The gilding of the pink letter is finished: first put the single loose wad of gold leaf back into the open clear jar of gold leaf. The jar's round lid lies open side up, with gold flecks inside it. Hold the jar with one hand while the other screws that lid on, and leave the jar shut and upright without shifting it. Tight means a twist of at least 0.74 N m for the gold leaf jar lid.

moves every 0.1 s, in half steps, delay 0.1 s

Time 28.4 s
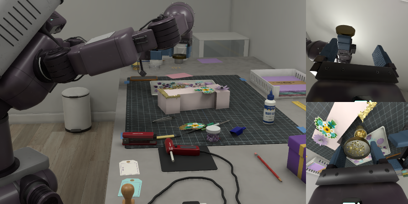C518 R529573640499600499406499533066e509536556 L514573653594500467533500594094e396576715

R503498528
R502500509
hold
hold
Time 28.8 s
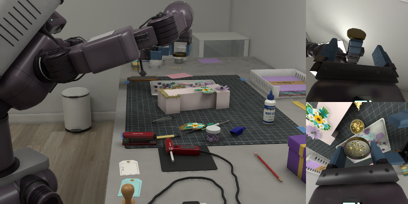C518 R530573647500600500406500533066e509535564 L513573653594500467533500594094e396576715

R500500500
hold
hold
R499500498
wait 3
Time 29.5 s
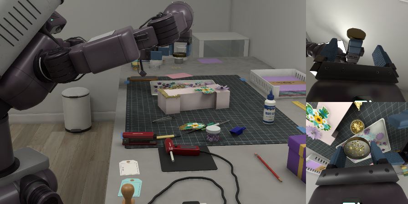C518 R530573647500600500406500533066e509535563 L514573653594500467533500594094e396576715

L519500493500500500488
L540500484
L551500478
L549500480
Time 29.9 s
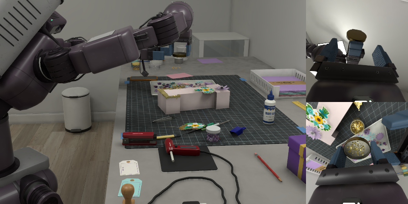C518 R530573647500600500406500533066e509535563 L517573651594500466534500594094e400575712

L544500483
L541500484
L539500487
L534500488
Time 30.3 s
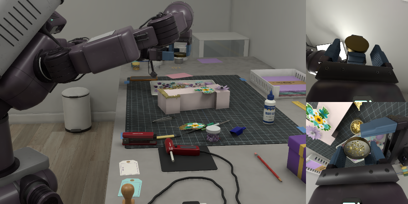C518 R530573647500600500406500533066e509535563 L527573647594500466534500594082e407575705

L520500493
hold
hold
L500500500500500500460
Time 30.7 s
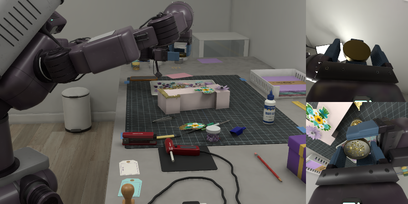C518 R530573647500600500406500533066e509535563 L532573646594500466534500594082e410575700

L500500500500500500460
L500500500500500500460
hold
hold
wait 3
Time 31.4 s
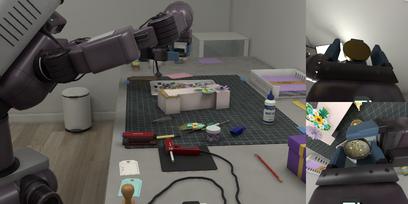C518 R530573647500600500406500533066e509535563 L532573646594500466534500594082e410575700

L500500500500500500460
L500500500500500500490
L500500500500500500490
L500500500500500500490
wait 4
R500500500500500500511
hold
hold
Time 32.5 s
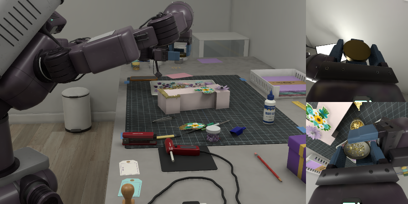C518 R530573647500600500406500533066e509535563 L532573646594500466534500594067e410575700

hold
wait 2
R500490500
R500472500
R500454500
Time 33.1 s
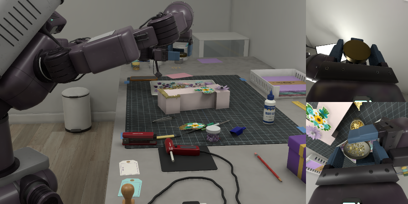C518 R530573647500600500406500533077e509535563 L532573646594500466534500594067e410575700

R500440500e496492509
R500442500e496490514 L500500500523500492500
R500454500 L500500500561500479500
R500468500 L500502500589500468500
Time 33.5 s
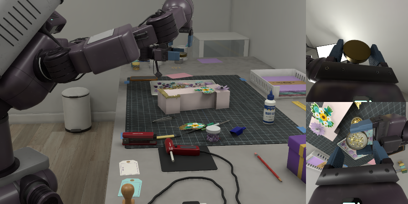C518 R530562647500600500406500533077e508533565 L532573646594500466534494594067e410574700

R500484500 L500500500600500465500e501458502
L500502500603500463500
L499498502601500463500
L500500500600500465500e503450497
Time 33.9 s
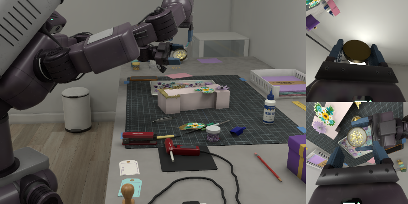C518 R530557647500600500406500533077e507531566 L532573646594500466524428566067e411567701

L502500501600498465500
L501498498600498465500
L500500500600500465500e507434483
L500500500600500465500
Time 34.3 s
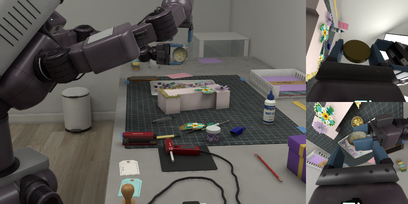C518 R530557647500600500406500533077e507531566 L532573646594500467499400499067e412556700

R500500500 L500500500600500465500
L501500498600500465500e510430463
L500500500600498465500
L500500500600498465500e511432449
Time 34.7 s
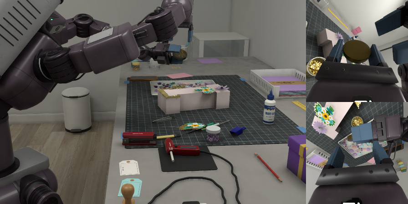C518 R530558647500600500406500533077e507531566 L532573646594500466475430433067e413542694

L500500500598498466500
L502498501578500473500
L502500501541500486500
hold
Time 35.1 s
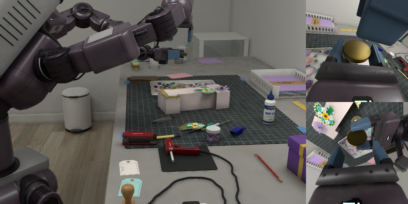C518 R530557647500600500406500533077e507531566 L532573646594500466466494406067e415531684

hold
hold
L498500499500500500500
R500504500
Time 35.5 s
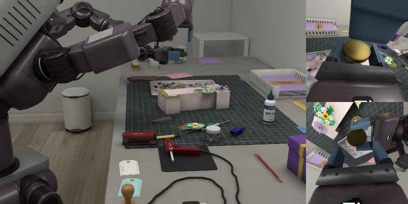C518 R530558647500600500406500533077e507531566 L532573646594500466466500406067e416530684

R502524501
R502546499
R502554499
R502550499
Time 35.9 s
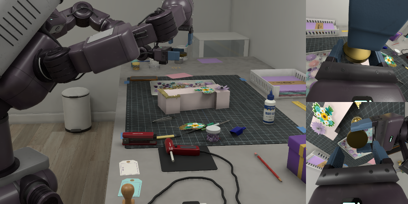C518 R530562647500600500406500533077e508532565 L532573646594500466466500406067e416530684

R500542500
R500538500
R500524500
R500510500
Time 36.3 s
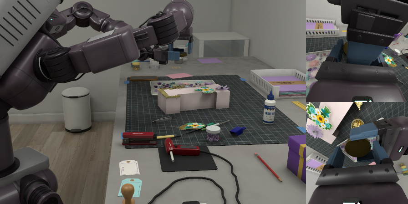C518 R530572647500600500406500533077e509535564 L532573646594500466466500406067e416530684

hold
R500498500500500500460
R500500500500500500460
R499500502500500500460
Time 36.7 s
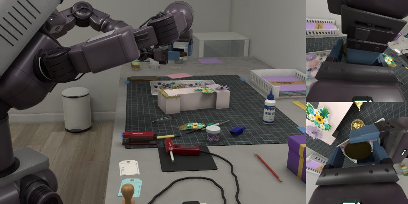C518 R530573647500600500406500533077e509535563 L532573646594500466466500406067e416530684

hold
hold
R502500499500502500460
R502500499500500500490
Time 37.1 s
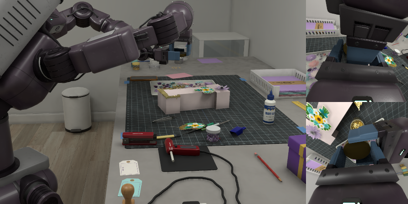C518 R530573647500600500406500533066e509535564 L532573646594500466466500406067e416530684

R502500499501500498490
R502500499501500498490
hold
hold
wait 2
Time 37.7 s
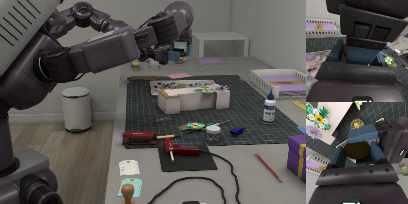C518 R530573647500600500406500533066e509535563 L532573646594500466466500406067e416530684

L498500501500500500510
L498500501500500500509
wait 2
L500500500
hold
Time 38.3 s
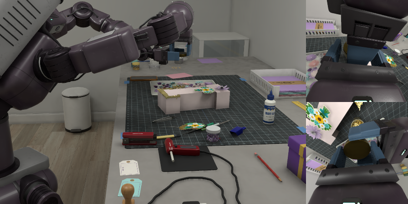C518 R530573647500600500406500533066e509535563 L532573646594500466466500406077e416530684

L491500502e494502513
L470500511e481496532
L445504521e461496560
L425508526499498502500e450504578
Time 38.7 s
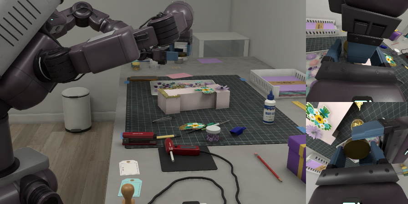C518 R530573647500600500406500533066e509535563 L529573647594500466466500406076e414530687

L428528522501494504500e452524578
L451562512502488507500e478544550
L475592500501484511500e506554518
L490606491503480513500
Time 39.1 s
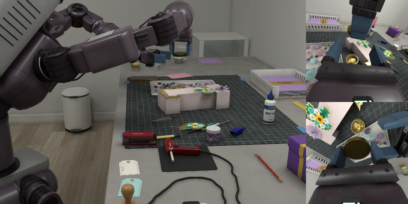C518 R530573647500600500406500533066e509535563 L516579651596503471471500404076e406534701

R500498500500482500500e502510499 L492602492503480511500
R499498498500442500500 L492598490503480511500
R501502498500410500500 L496590493501482511500
R500502500500396500500 L497570495502486509500
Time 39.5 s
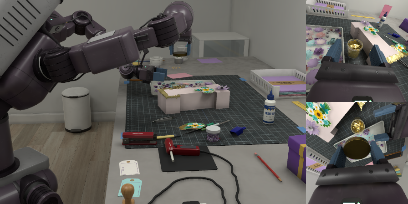C518 R530573647500600500401500516066e509536563 L513600649598511485485500401076e411542697

R500498500500394500500 L497544497500492506500e515516481
R500498500500394500500 L499518498501496502500e509504488
R500502500502394499500 L500504500
R500504500502396499500
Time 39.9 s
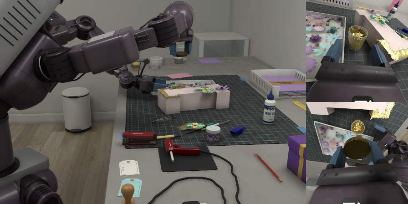C518 R530572647500600500418500443066e509536564 L513611649598516492492500400076e415547693

R500500500500396500500 L500498500
R500498500500394500500e501508502
R500500500500394500500
R500502500501394498500
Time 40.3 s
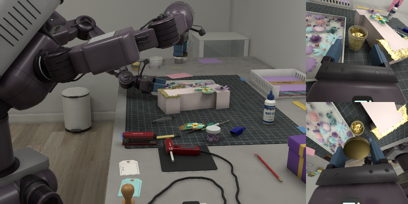C518 R530573647500600500480500402066e510537564 L513611648598516492492500400076e415547693

R500500500502394499500
R500498500502394501500e502506501
R500500500500396500500
R500502500500396500500
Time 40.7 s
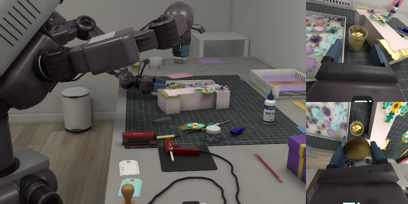C518 R530573647500600500553500415066e510538563 L513611648598516492492500400076e415547693

R500500500500414500500
R500498500500454500500
R500500500500486500500
hold
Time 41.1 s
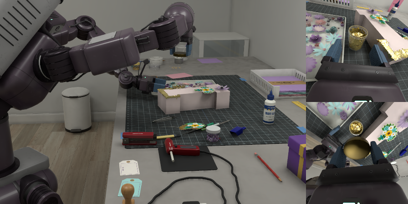C518 R530573647500600500591500458066e510538564 L513611648598516492492500400076e415547693

hold
R500512500 L519512497
R500528500 L537524493498500499500
R500544500e505520495 L546530491
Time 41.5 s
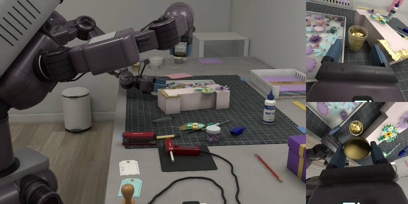C518 R530573647500600500591500459066e510538564 L514611648598515492492500400076e416548692

R499550502 L545522495
R498550501 L540512496
R498546499 L536506495
R500540500 L534506497
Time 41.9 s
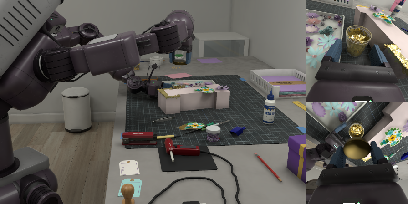C518 R530583647500600499591500459066e511542563 L524616647598515492492500400076e419556687

R500530500 L532506498
R499516502 L519502499
L506500500
hold
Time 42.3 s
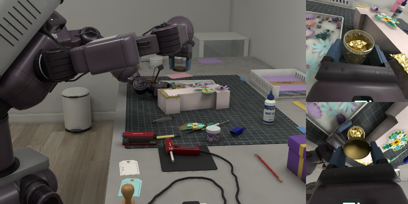C518 R530590647500600500591500459066e511544563 L530617646598515492492500400076e421559684

L499500502500500500460
L500502500500500500460
L500500500500500500460
hold
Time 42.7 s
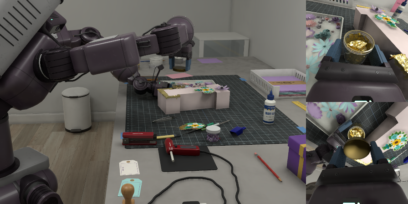C518 R530590647500600500591500459066e511544563 L530617646598515492492500400076e421559684

hold
L500500500500500500460
L500500500500500500490
L500500500500500500490
L500500500500500500490
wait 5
R498528499
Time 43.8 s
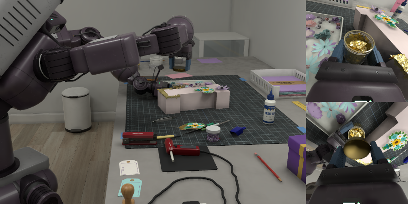C518 R530590647500600500591500459066e511543563 L530617646598515492492500400060e421559684

R496558499501500498500
R498574499 L500502500
R498568499
R498552499500498500500
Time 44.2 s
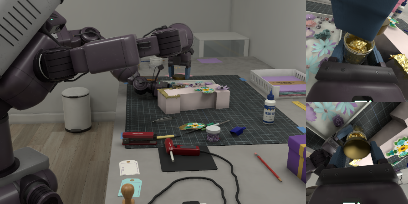C518 R529601647500600500591499459066e512546563 L530617646598515492492499400060e421559684

R498538499
R500528500e502516501
R500524500
R500518500
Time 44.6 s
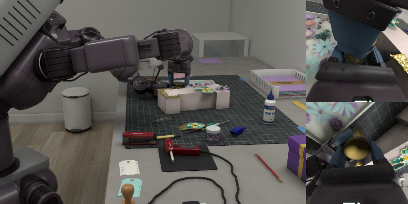C518 R529608647500600500591500460066e512548563 L530617646598515492492500400060e421559684

hold
hold
R501508498
R501502498
R499500496
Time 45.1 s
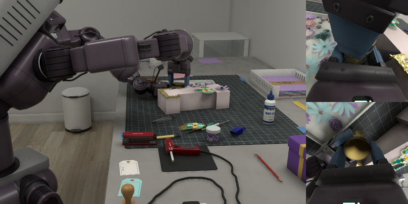C518 R529608647501600500591499460066e512549563 L530617646598515492492500400060e421560684

hold
R499504496
R501510498
R501512498
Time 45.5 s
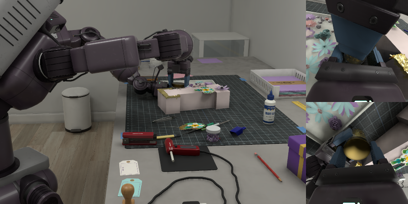C518 R529609647501600500591499459066e512549563 L530617646598515492492499400060e421559684

R500510500
R500510500
hold
hold
R500510500499542502500
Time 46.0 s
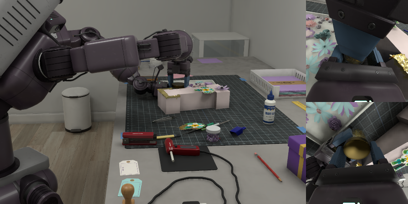C518 R529609647501600500591499459066e512549563 L530617646598515492492500400060e421560684

R500510500499584502500
R502510501501604502500e501502498
R502510499501604502500e501504496
R502510499501604502500e501502498
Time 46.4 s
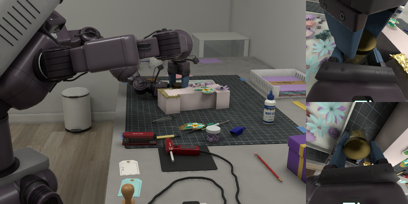C518 R529609647501600499563499422066e512548563 L530617646598515492491500400060e422560684

R502510501500606500500
R502510501500606500500
R502508501502606501500e501502498
R502508499502606501500e501504496
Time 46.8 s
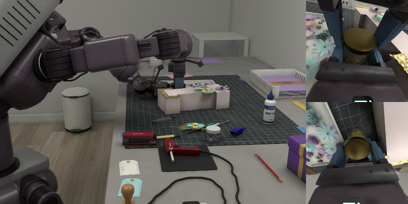C518 R528609647501600499494499400066e512548564 L530617646599515491491500400060e422560684

R502508499502606501500e501502496
R502508499502606501500e501498498
R502508499502606499500e501498498
R502508499501606498500e499496496
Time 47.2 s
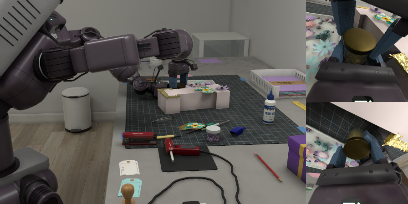C518 R528609647500600499427499431066e512548564 L530617646599514492491501400060e422560684

R502508499501606498500e500498500
R502506499501606498500e500498500
R502506499501604498500
R502506499501604498500
